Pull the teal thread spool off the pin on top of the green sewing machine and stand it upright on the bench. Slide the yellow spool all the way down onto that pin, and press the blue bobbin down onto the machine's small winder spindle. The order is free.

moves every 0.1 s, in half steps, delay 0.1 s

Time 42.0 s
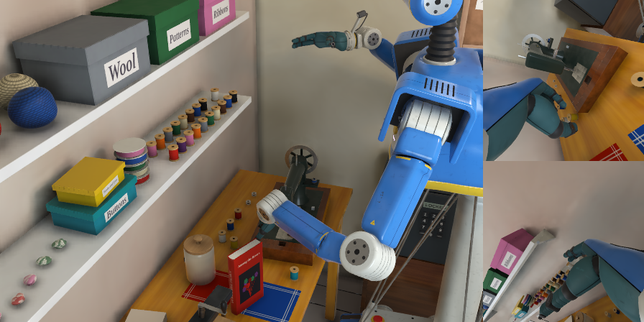C529 R549621656441493420419512558096t515488623i521606624m504606625e662674684 L499744578458590510476500403024t515480625i515426626m507456574e559692485

L452522595500462502500
L465534591500462502500
L477540574500466500500
L485540553500470500500
L491538531500480502500
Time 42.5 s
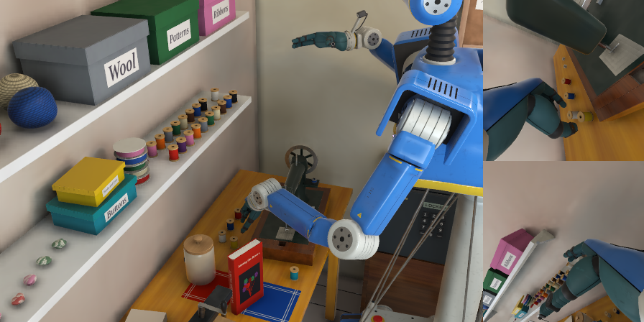C529 R549621656441493420419512558096t515488623i521606624m504606625e662674684 L490752598457590497507499400024t515480625i515426626m507456574e559700510

L496528516500490502500
L499516502
hold
L501500498
hold
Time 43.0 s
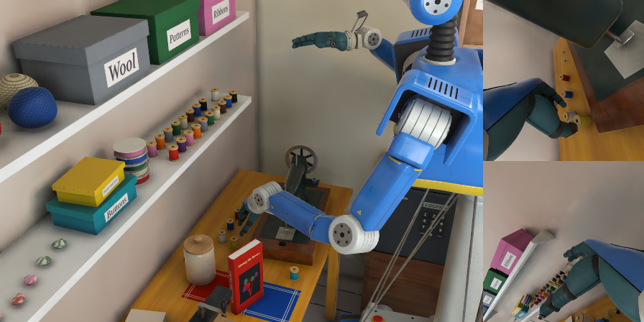C529 R549621656441493420419512558096t515488623i521606624m504606625e662674684 L489756600456590495511500401024t515480625i515426626m507456574e561701514

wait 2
L498504499
L493510498
L487522499
L484532500
L483536498
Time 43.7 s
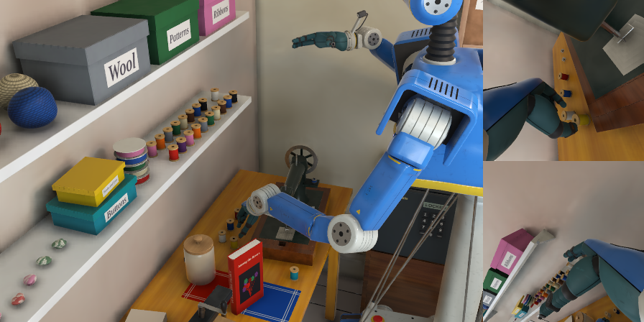C529 R549621656441493420419512558096t515488623i521606624m504606625e662674684 L487760600456590495511500401024t515480625i515426626m507456574e559700516

L485532498
L486528495
L489524497
L491516496
L493510498
